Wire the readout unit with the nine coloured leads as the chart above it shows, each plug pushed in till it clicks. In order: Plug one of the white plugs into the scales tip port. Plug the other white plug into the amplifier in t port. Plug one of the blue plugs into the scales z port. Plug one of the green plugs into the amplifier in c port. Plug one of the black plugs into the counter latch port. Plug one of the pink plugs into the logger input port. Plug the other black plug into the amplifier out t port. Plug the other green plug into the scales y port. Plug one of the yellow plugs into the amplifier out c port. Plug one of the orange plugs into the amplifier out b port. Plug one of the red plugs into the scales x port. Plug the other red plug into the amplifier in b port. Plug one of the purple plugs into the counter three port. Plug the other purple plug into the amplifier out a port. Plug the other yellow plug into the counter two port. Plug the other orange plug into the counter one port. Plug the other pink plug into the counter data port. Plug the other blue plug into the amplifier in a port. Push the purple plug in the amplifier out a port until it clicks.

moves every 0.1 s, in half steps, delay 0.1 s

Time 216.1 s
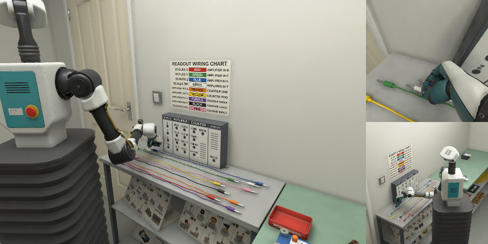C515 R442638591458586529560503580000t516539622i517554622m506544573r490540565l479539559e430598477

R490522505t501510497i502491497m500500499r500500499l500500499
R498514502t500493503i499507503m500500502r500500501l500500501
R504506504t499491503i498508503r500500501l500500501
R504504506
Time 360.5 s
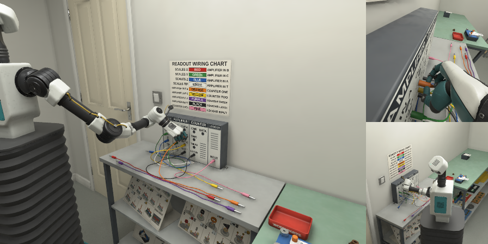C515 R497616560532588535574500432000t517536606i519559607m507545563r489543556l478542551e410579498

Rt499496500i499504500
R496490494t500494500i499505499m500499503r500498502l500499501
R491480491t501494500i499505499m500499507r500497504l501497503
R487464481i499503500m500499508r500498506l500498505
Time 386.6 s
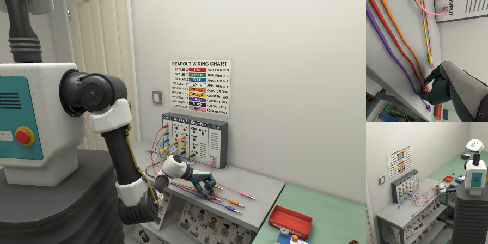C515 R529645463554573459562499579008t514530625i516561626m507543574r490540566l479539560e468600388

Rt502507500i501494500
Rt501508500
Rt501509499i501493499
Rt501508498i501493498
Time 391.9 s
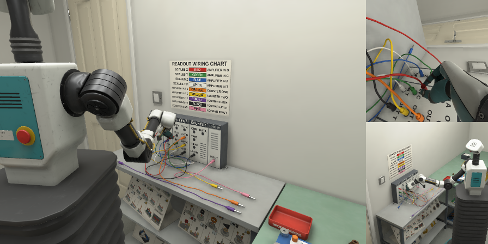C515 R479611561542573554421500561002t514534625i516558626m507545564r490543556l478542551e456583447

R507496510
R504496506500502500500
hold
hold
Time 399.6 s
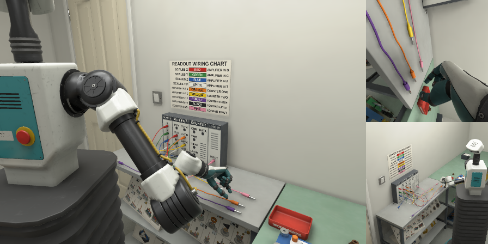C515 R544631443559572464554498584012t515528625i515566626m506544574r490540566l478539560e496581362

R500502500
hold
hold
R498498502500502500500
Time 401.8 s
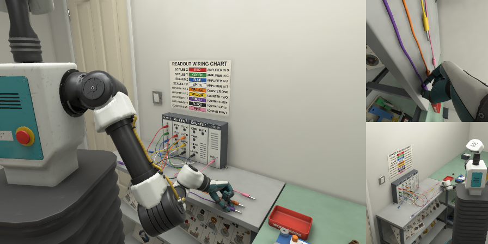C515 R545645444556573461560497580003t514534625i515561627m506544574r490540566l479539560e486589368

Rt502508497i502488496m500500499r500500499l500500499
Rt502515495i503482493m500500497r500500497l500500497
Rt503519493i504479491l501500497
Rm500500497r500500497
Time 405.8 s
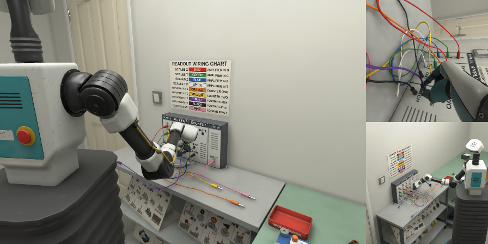C515 R504623542541573554421499561002t517535625i516559627m506545563r490543556l479542551e477590429

hold
hold
hold
Rt499511497r499500501l500500501
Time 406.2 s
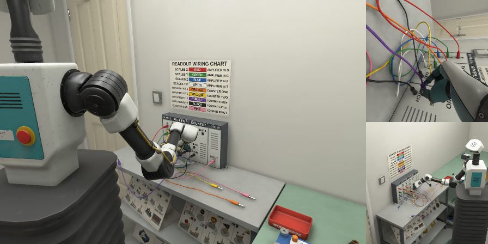C515 R505623541541573554421499561002t517535625i516559627m506545563r490543556l479542551e477590429

R498496498500498498500
R500494500502492498500
R504494502504484498500
R506494506504482498500
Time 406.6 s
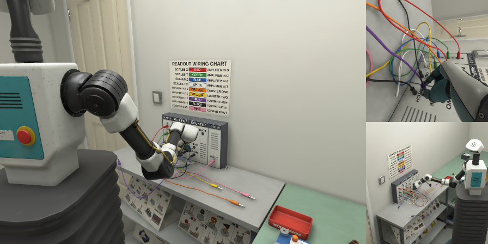C515 R504623542540573555419500559002t516535625i516559627m506545563r489543557l478542552e477589429

R508494507502486498500
R507494510
R505496508
R502496504t499510496
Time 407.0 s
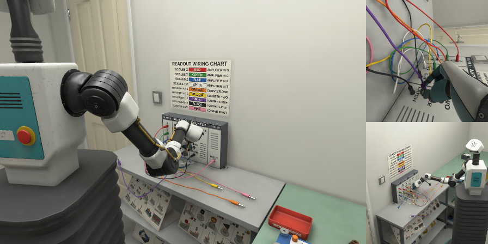C515 R506623543536571560414500551002t516535625i516559627m506545563r489543557l478542552e480587431

hold
hold
hold
hold
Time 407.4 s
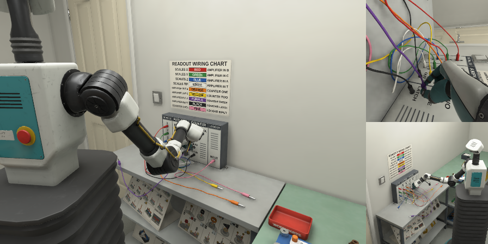C515 R507623544536571560414500551002t515535624i516559627m506545563r489543557l478542552e481586432

hold
hold
hold
R498494500
hold
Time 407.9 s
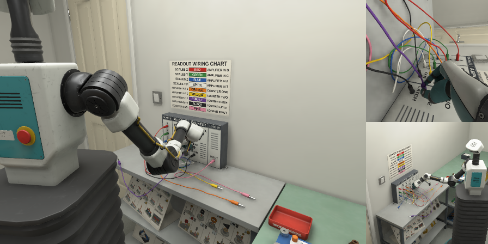C515 R507623544536571560414500552002t515535624i516559627m506545563r489543557l478542552e481586432

hold
hold
R498500500506500496500t499512497i502487496
R498502502510502493500t500515495i503484494r500500499
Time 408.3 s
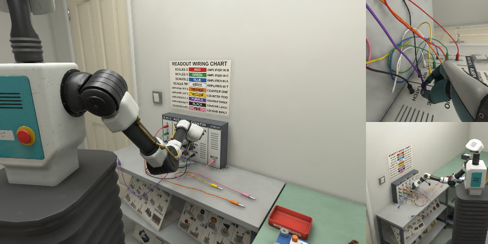C515 R507623544536572560414500552002t515535624i516559627m506545563r489543557l478542552e481586432

R500502504508502493500l500500499
R505496508t500515495
R507494510m500500499r500501499
R507494512t500518494i503481493
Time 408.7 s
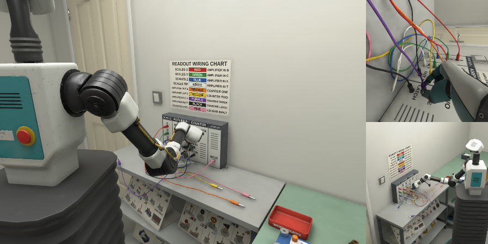C515 R507624545539568563415501552001t516536624i516558626m506545563r490542556l478542551e480587431

R509494513t499521492i503478491
R509496511t500523491i504475490
R509494511t500525489i502473488
R511496513t500527488i502470486
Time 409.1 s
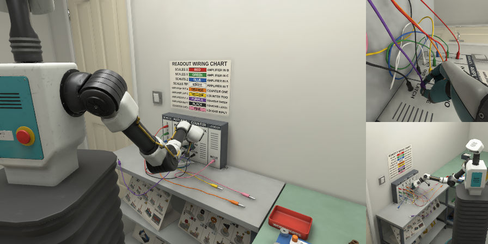C515 R509623547539568563415500552000t517537624i520559627m506545563r490543556l478542551e480585433

R515494521t500528487i505468484
R518496525
R518494523t502528488
hold
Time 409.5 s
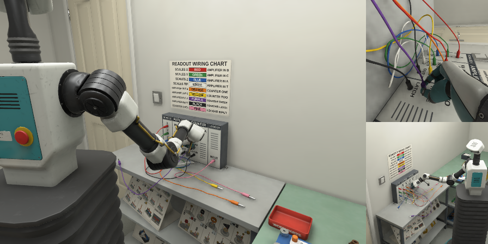C515 R510623549538568563415500552000t516537624i517558627m506545562r490543556l478542551e481583436

hold
R507496510
hold
hold
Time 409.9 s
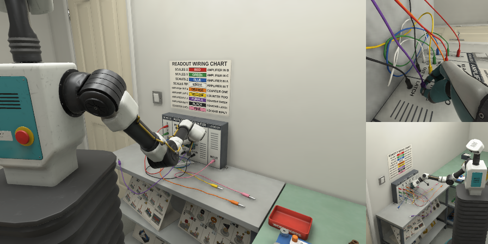C515 R511623549538568563415500552000t517537624i517558627m506545562r490543556l478542551e481583437

R500494502
R496494494
R494494494
hold
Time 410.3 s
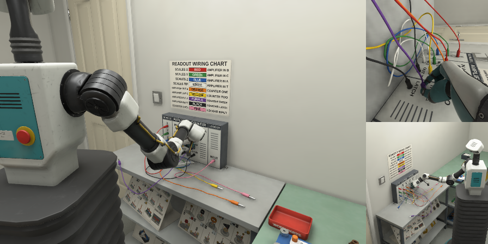C515 R510623549539567563415501552000t516537624i517558627m506545562r490543556l478542551e481584436

Rt502522491i504474489
Rt501514495i502483494
Rt501517494i503480492
Rt501509497i502489496
R496494496t500501500i500499500
Rt500499500i500502500
R496492494t500497500i500504500
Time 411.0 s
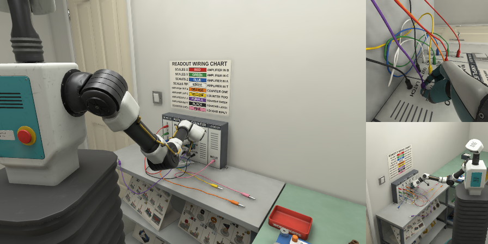C515 R510623549539567563415501552002t516535625i516559627m506545562r490543556l478542551e481584435

R496490494t500492499i499509499m500500502r500499502l500499501
R493484490i499507499m500499505r500498504l500499504
R489472487t500496500i499503499m500497506r501497505l501497504
R487456483m500500505r500499506l501499505
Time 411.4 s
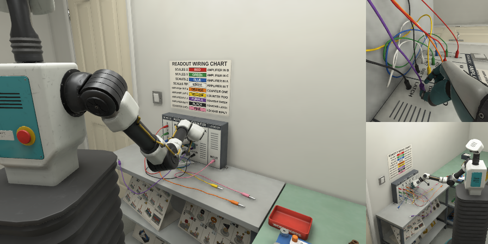C515 R509621548539567563415500552012t515528624i515566626m506545565r490542558l478541552e481585434

R485436479m500500504
R480416475i500499500m500501504r500501503l500500503
R476400473m500501503r500500502
R474390472i500499500m500500502r500500502l500500502
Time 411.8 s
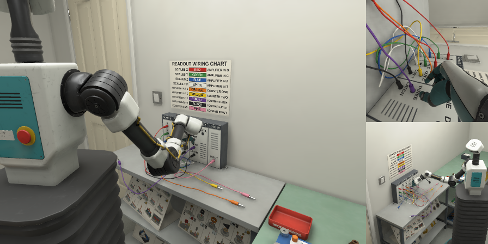C515 R507610544539567563415501552013t515528625i515566625m507543571r490541564l478540557e482587430

R466392472500498500500m500500502
R450400475500494500500r500499501l501500501
R431416480498490502500m500500502r500499501
R411434486498486500500
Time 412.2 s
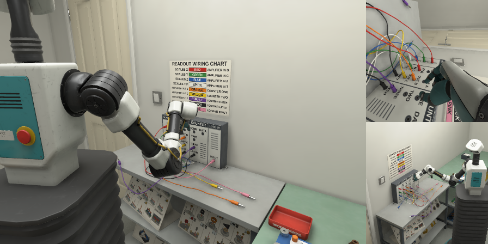C515 R500589539538567564414501551012t515528625i515566626m507544573r490541565l478539559e483587429

R417456491498486500500
R448476495
hold
hold
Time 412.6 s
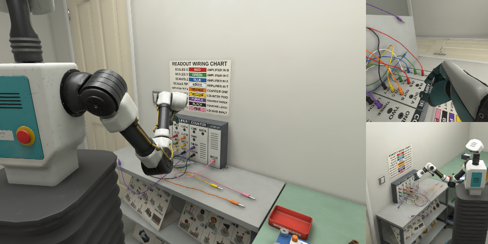C515 R485580537533568566410501544012t515528625i515566626m507544574r490540566l479539559e475588433

hold
hold
B500508500
B501523500
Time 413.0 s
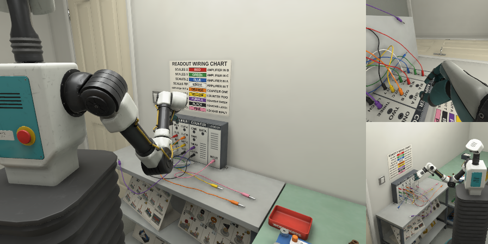C515 R486580537533568566410501544012t515528625i515566626m507544574r490540566l479539559e476588433

B502539499
B503547499
B503547499
B502538500
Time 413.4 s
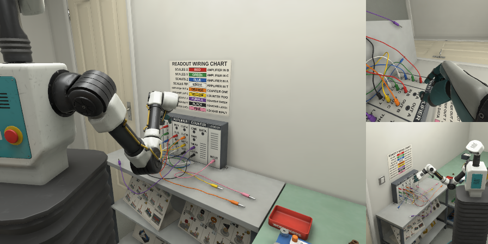C515 R473580539533568566410501544012t515528625i515566626m507544574r490540566l479539559e461588436

B501522500
hold
hold
hold
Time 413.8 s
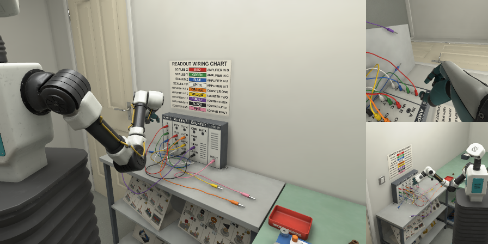C515 R461580541533568565410501544012t515528625i515566626m507544574r490540566l479539559e453588437

hold
hold
hold
hold
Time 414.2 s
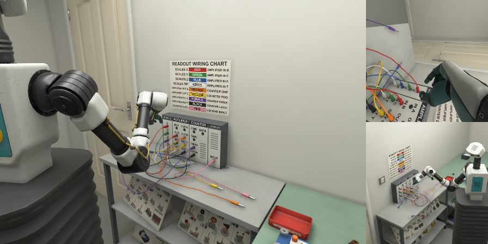C515 R463580541533568566410501544012t515528625i515566626m507544574r490540566l479539559e452588437

hold
hold
hold
R444506502498478500500
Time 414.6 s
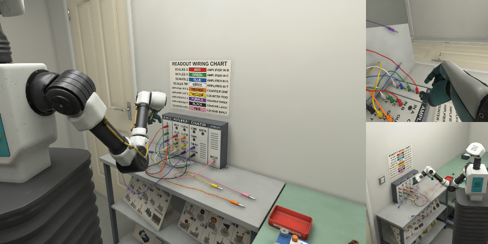C515 R463580541533568566410501544012t515528625i515566626m507544574r490540566l479539559e452588437

R392516505496456500500
R362524509496444500500
R364524509496442502500
R368524508494442502500
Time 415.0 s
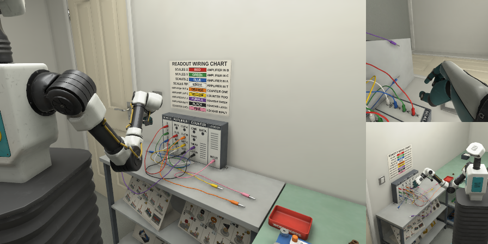C515 R446584542516569570402501522012t515528625i515566626m507544574r490540566l479539559e444588441

R374526508494444502500
R390536507496452502500
R408550506496462502500
R438566502498474500500
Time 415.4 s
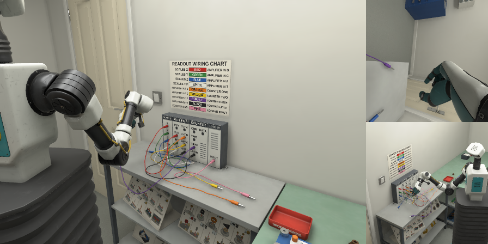C515 R420590544489572569401500484012t515528625i515566626m507544574r490540566l479539559e431585448

R460578501498482500500
R474588500498488500500
R480590499500492500500
R480590499500492500500
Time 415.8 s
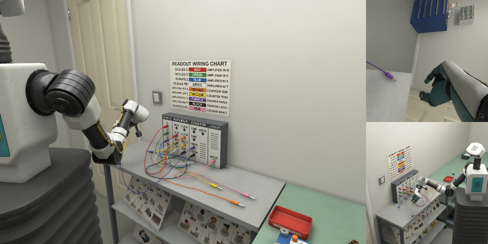C515 R410606545479573565405499469012t515528625i515566626m507544574r490540566l479539559e426585449

R480592499500492500500
R478590501500492500500
R480586499500494500500
R486554499500496500500
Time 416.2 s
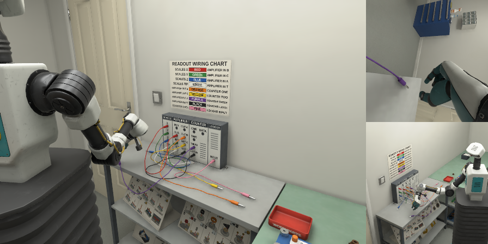C515 R406625545475573564407499464012t515528625i515566626m507544574r490540566l479539559e425585449

hold
R498496498
hold
hold
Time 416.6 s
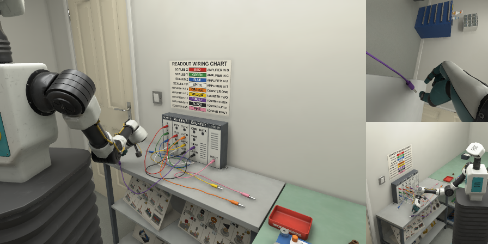C515 R404632545473573563407499462012t515528625i515566626m507544574r490540566l479539559e425584450

R496524502t500504499i500496499
R494550504498500500500t500510498i501490498m500500498r500500498l500500499
R494556504t500504499i501496499m500500499r500500499l500499500
R496540502t500509498i501492498m500500498r500501498l500500498
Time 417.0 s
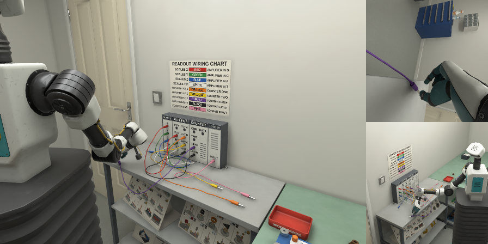C515 R404638545473573563407498462006t515531624i515562625m507544574r490540566l479539559e425583451

R498526500t499495501i499505501m499500501r500500501l500500501
R498518498t500495501
R500510496t500493502i499507502
hold
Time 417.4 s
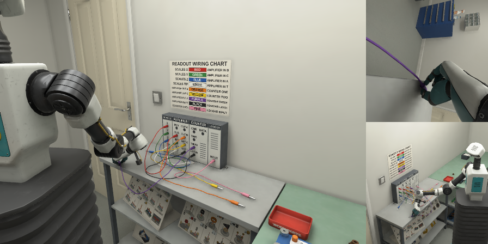C515 R403645546473573563407498462006t515532624i515561625m506544574r490540565l479539559e426580455

Rt501498501
R498502498
hold
Rt502498500
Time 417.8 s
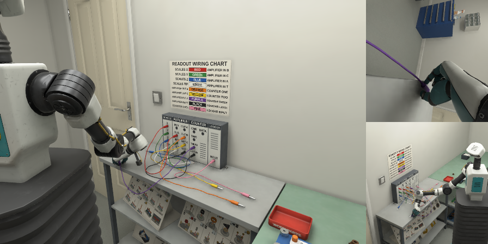C515 R404645546473573563407498462008t514530625i515563625m506544574r490540566l478539560e426580455

hold
Rt503498500
Rt501505500i500496500
hold
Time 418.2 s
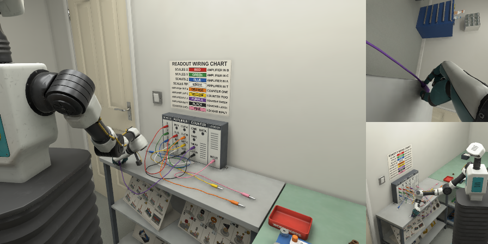C515 R404645546473573563407498462009t514530624i515563625m506544574r490540566l478539560e426580455

Ri501495500
Rt501505500i501493500
Rt501505500
R500502498t501501500i501496499
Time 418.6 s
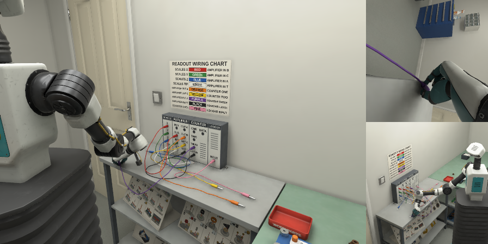C515 R403645546473573563407498462004t514534625i515561626m506544574r490540566l478539560e426580455

Rt502507497i502490496m500500499r500500499l500500499
Rt502514495i503484494m501500497r500500497l501500497
Rt502518493i503481492
Rt502517494i503482493m500500497r500500497l501501497
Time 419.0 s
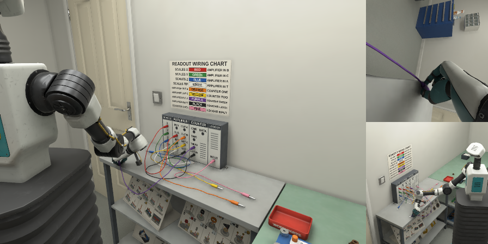C515 R403645546473573563407498462002t515535624i516559626m506544573r490540565l479539559e426580455

Ri503481493m500500497r500500497l501501497
Rm500500497
R502496498m500500497r500500497l500500498
R502484500
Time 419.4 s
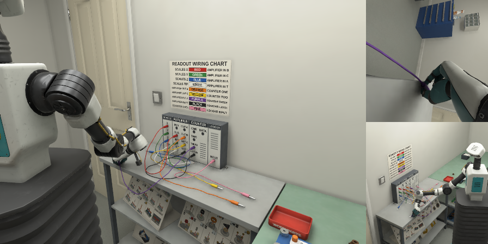C515 R403645546473573563407498462001t515536624i516559626m506544569r490540561l479540555e426580455

R510466499m500500497r500501497l500500498
R520446501500504500500t501511496i502487495m500500497l500501498
R540428503500510500500t501507498i502491497m500500497
R559410508500514500500m500500497r499501499l500501499
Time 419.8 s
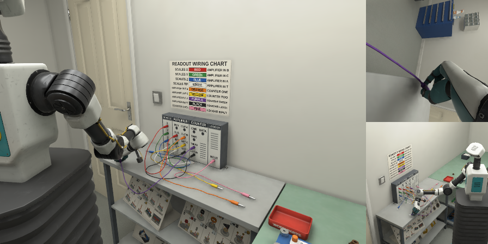C515 R406639546474573563407498463001t515535624i516558626m506544566r490541558l479540553e426582452

R571398511500514500500t501511497i501490497m500501498l500501499
R577394511500516500500t501513496i501489496r500501499
R579392511500516500500t502514495i502487495r500501499
R579392511500518500500t502515495i503485494
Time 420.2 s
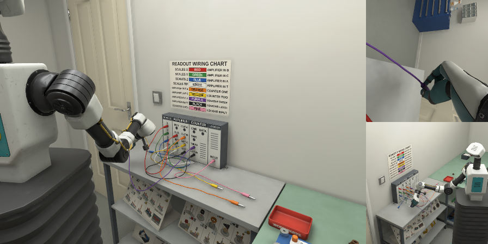C515 R420621548480573565404498473002t515535624i516558626m507545563r490542557l478542551e433584450

R581396511500520500500t502517494i503483493r500501499
R587406506500524498500t501511497i502488496m500500499
R596426498500530498500t501508498i501492498
R608442493502542498500
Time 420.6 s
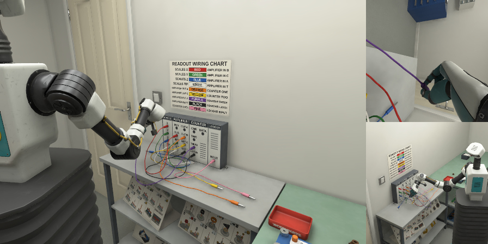C515 R437601551490574567401498487002t515535624i516558626m507545563r490543556l478542551e444581451

R615462487502550500500t501509497i501491497
R619476482500554500500i501490497m500500501
R621482482500554498500t501511497i501488496
R619490484500556498500t501513496i502487495
